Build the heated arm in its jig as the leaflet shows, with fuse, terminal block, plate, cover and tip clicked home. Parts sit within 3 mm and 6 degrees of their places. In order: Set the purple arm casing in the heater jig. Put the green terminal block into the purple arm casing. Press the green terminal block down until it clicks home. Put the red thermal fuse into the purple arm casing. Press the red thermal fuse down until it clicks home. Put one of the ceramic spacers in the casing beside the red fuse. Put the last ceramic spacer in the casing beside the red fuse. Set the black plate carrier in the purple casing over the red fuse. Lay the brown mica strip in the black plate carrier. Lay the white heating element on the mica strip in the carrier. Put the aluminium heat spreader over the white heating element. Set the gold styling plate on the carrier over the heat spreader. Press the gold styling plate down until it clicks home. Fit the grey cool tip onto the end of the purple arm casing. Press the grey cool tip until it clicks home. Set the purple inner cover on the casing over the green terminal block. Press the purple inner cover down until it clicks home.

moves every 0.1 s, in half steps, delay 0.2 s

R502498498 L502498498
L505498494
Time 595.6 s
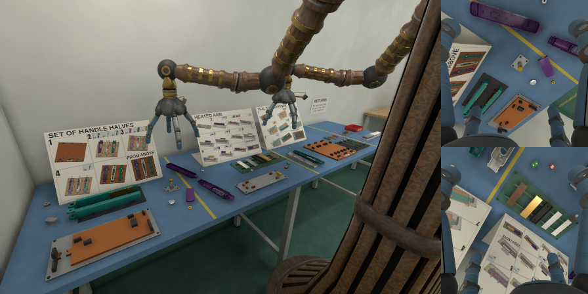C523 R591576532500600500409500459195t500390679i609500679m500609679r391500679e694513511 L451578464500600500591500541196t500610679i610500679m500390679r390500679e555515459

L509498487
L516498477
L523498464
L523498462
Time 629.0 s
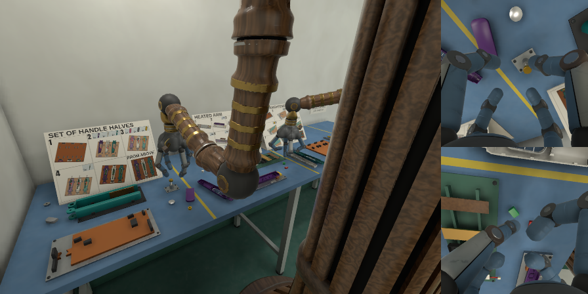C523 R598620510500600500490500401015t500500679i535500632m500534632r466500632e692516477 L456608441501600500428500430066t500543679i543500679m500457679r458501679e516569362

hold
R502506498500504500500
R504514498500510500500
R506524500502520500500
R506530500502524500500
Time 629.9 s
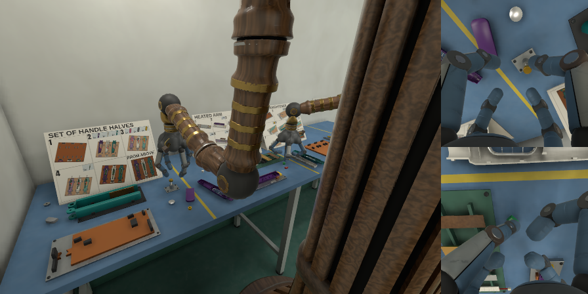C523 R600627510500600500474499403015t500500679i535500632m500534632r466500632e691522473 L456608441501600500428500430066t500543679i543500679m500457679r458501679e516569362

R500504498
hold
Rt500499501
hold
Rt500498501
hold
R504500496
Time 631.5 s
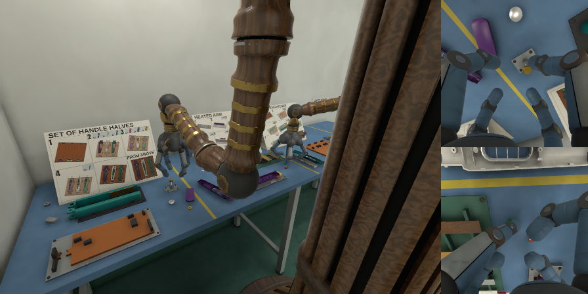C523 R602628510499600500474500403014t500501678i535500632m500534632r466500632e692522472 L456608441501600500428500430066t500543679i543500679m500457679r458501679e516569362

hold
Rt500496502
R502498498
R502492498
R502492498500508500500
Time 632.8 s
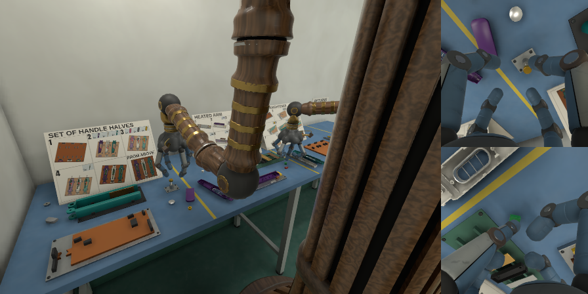C523 R601624511499600500412499453015t500500679i535500632m500534632r466500632e690535459 L456608441501600500428500430066t500543679i543500679m500457679r458501679e516569362

R494488500502584498500
R494490502500572498500
R494492500500558500500
R498494498500540500500
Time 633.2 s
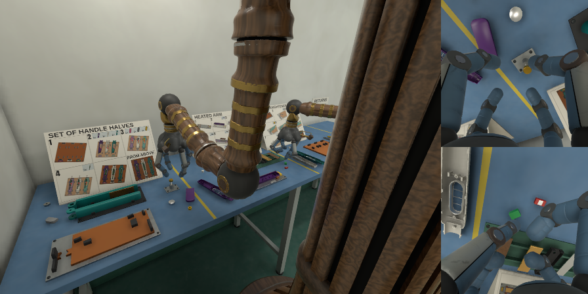C523 R600622511500600500400500505015t500500679i535500632m500534632r466500632e683545449 L456608441501600500428500430066t500543679i543500679m500457679r458501679e516569362

R500494498502524498500
R500496498502510498500
hold
hold
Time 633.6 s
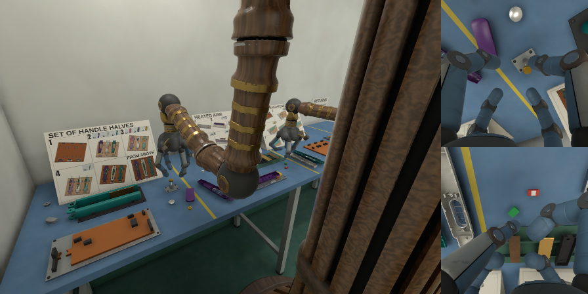C523 R599621512500600500403500526015t500500679i535500632m500534632r466500632e680549446 L456608441501600500428500430066t500543679i543500679m500457679r458501679e516569362

R502506496
R505512494
R509516491
R513520489
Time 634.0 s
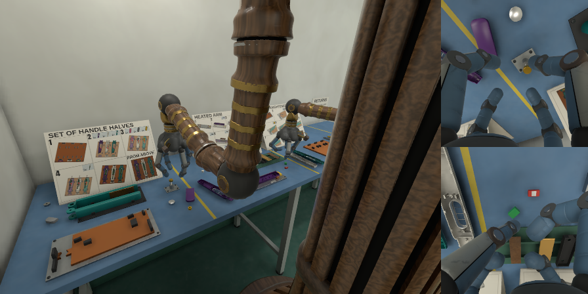C523 R600623511500600500403500526015t500500679i535500632m500534632r466500632e680549445 L456608441501600500428500430066t500543679i543500679m500457679r458501679e516569362

R509520491
R504516496
R500512498
R500508498
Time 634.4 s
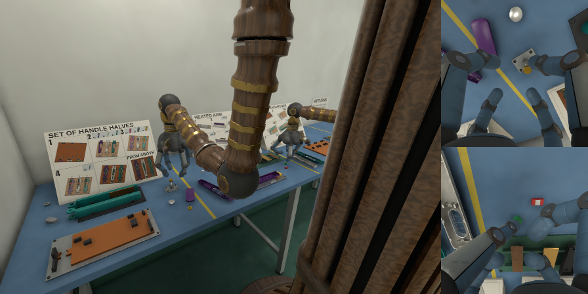C523 R602627510500600500403500526015t500500679i535500632m500534632r466500632e681549443 L456608441501600500428500430066t500543679i543500679m500457679r458501679e516569362

hold
Rt500498500
R502502498
R504502498
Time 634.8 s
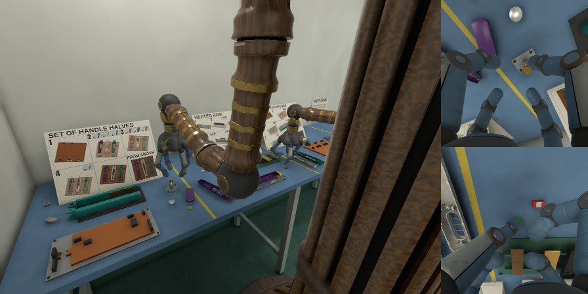C523 R602628510500600500403500526014t500501678i535500632m500534632r466500632e681550443 L456608441501600500428500430066t500543679i543500679m500457679r458501679e516569362

R506500498t500499501
R508500497
R508500495t500500501
R506500496t500500501
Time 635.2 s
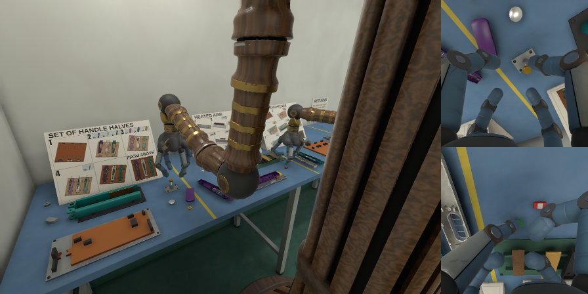C523 R603629510500600500403500526015t500500679i535500632m500534632r466500632e682549442 L456608441501600500428500430066t500543679i543500679m500457679r458501679e516569363

R504498498
R502498498t500500499
hold
hold
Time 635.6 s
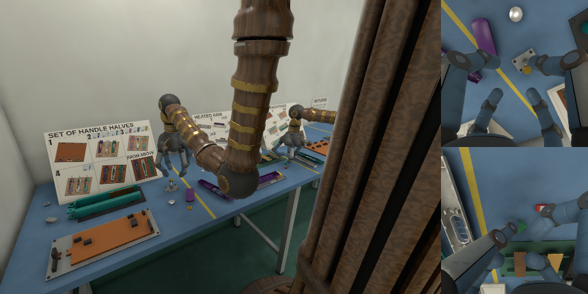C523 R604629509500600500403500526015t500500679i535500632m500534632r466500632e683549442 L456608441501600500428500430066t500543679i543500679m500457679r458501679e516569362

R504500498
R508502495
R506504496
R502506498
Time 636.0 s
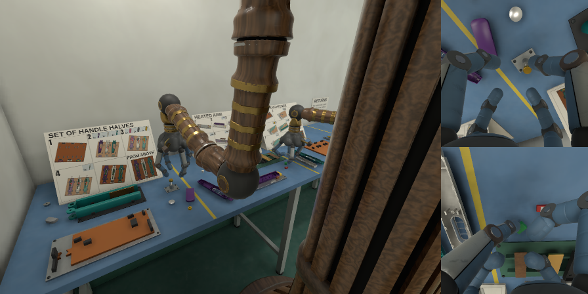C523 R605629509500600500403500526015t500500678i535500632m500534632r466500632e683549441 L456608441501600500428500430066t500543679i543500679m500457679r458501679e516569362

hold
R498502498
R496500498
R494498498
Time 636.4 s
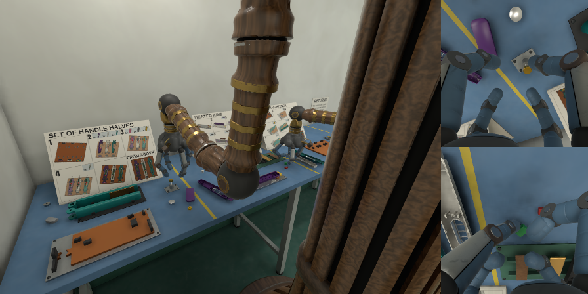C523 R605630509500600500403500526015t500500678i535500632m500534632r466500632e683549441 L456608441501600500428500430066t500543679i543500679m500457679r458501679e516569362

R494496500
R494496500
R496496498
R496494498
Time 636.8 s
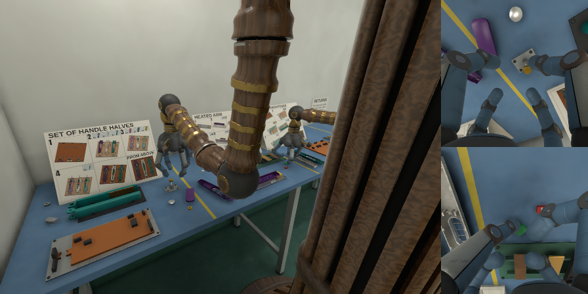C523 R604630510500600500403500526015t500500678i535500632m500534632r466500632e682549442 L456608441501600500428500430066t500543679i543500679m500457679r458501679e516569362

R494494498
R494494498
R494494500
R494494500
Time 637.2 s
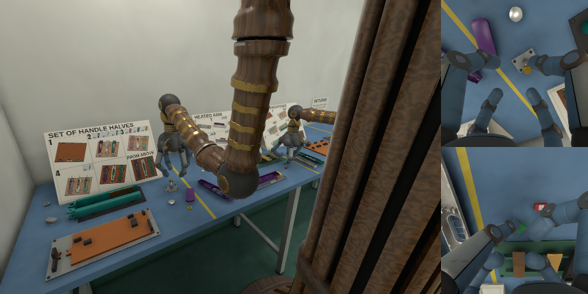C523 R603629510500600500403500526015t500500678i535500632m500534632r466500632e682550442 L456608441501600500428500430066t500543679i543500679m500457679r458501679e516569362

R494496498
R494496498
R494496500
R496496500
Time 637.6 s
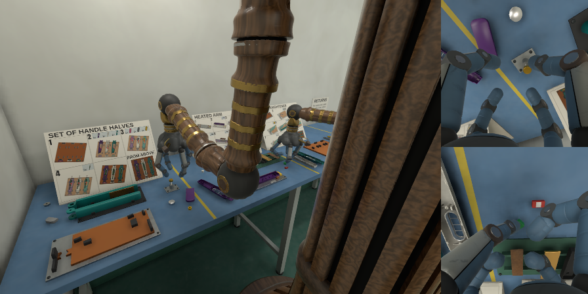C523 R601628510500600500403500526015t500500678i535500632m500534632r466500632e681550443 L456608441501600500428500430066t500543679i543500679m500457679r458501679e516569362

R498498498
hold
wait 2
R494498498
R488496499
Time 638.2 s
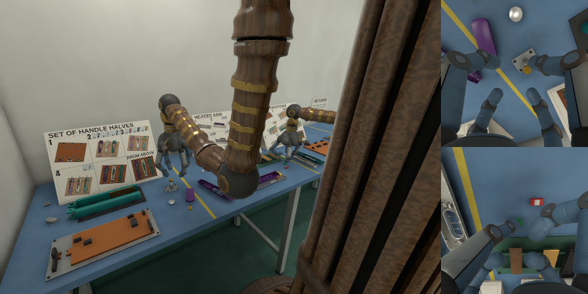C523 R601628510500600500403500526015t500500678i535500632m500534632r466500632e680550444 L456608441501600500428500430066t500543679i543500679m500457679r458501679e516569362

R490498499
R496502500
R498502500500506500500
R496500498500514500500t500501500
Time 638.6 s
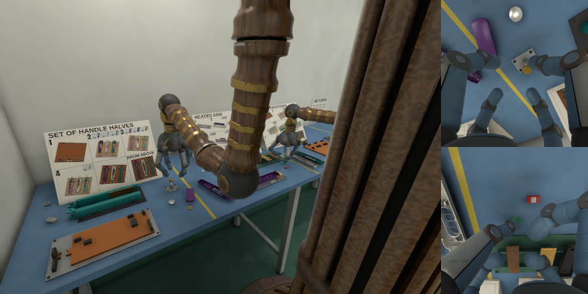C523 R599628511500600500403500526014t500501678i535500632m500534632r466500632e679550444 L456608441501600500428500430066t500543679i543500679m500457679r458501679e516569362

R492500497500524500500
R488500497500532500500t500500501
R484500497500536500500t500498501
R484500497500538500500t500497502
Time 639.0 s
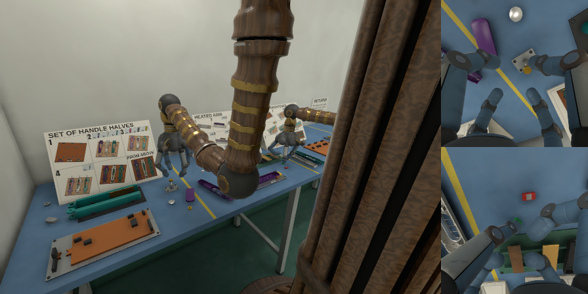C523 R597628511500600500409500542013t500502678i535500632m500534632r466500632e675553442 L456608441501600500428500430066t500543679i543500679m500457679r458501679e516569362

R484500497502540500500
R484500497502540500500
R484500497500540500500t500497501
R484502497500540500500
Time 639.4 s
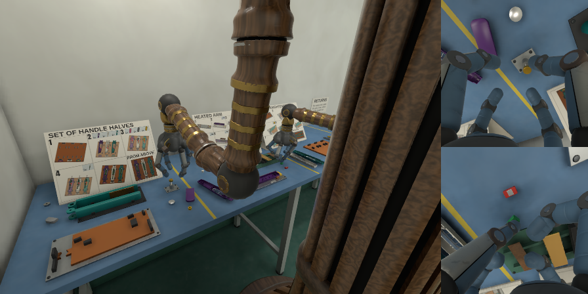C523 R593628511500600500425500566014t500501679i535500632m500534632r466500632e668558437 L456608441501600500428500430066t500543679i543500679m500457679r458501679e516569362

R486502497500536500500t500497501
R490500499500530498500t500498501
R490500503502516500500t500498501
R493502507502504500500
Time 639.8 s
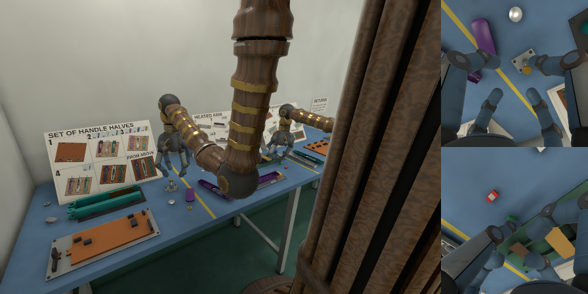C523 R590628511500600499446501584015t500500679i535500632m500534632r466500632e660561433 L456608441501600500428500430066t500543679i543500679m500457679r458501679e516569362

R495502508
R495500508
R496498504
R500496498
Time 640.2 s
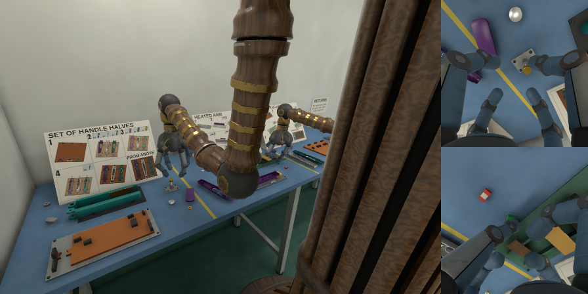C523 R589628513500600500448500585015t500499679i535500632m500534632r466500632e658561435 L456608441501600500428500430066t500543679i543500679m500457679r458501679e516569362

R505496490
R511496481t500501500
R514500479
R513504481
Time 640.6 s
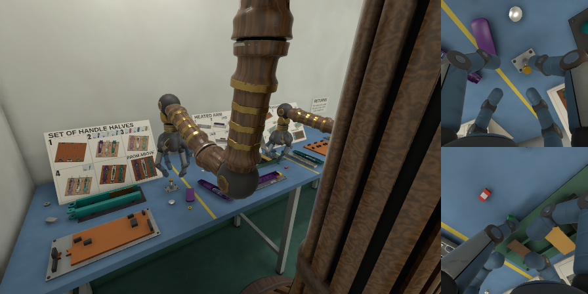C523 R590628511500600500447500585016t500498680i535500632m500534632r466500632e659562433 L456608441501600500428500430066t500543679i543500679m500457679r458501679e516569362

R509506485t500501499
R505508492t500499500
hold
R500506500
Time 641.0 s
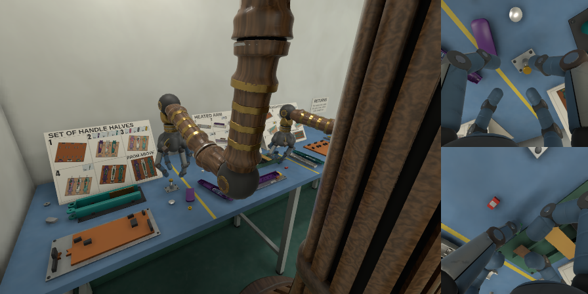C523 R592629508500600500447500585014t500501678i535500632m500534632r466500632e661562430 L456608441501600500428500430066t500543679i543500679m500457679r458501679e516569363

hold
hold
hold
R502504500
R504506502t500498501
